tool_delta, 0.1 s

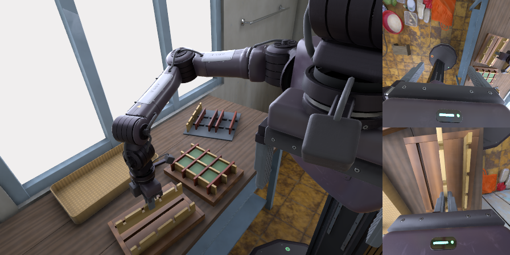R -183 603 464, -4 100 -2, 63 1 -77, 7. L 119 229 168, 0 100 0, -75 0 66, 110. Base. Camera 714, -5 57 82, 100 9 0

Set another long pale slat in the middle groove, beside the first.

R500498506496499499493 L500500500 B500500500
